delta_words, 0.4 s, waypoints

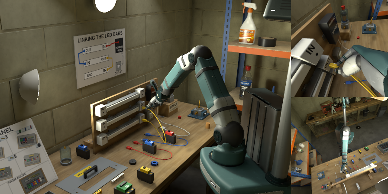R 14 665 1685, -75 63 19, 52 38 76, 0, tips 11 37 123, 16 57 126, 7 45 63. Base. Camera 822, 0 33 94, 100 0 0

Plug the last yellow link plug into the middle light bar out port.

R left 4 up 1 away 4 tipaway 0t506520493i504477490m500500500 B500500500
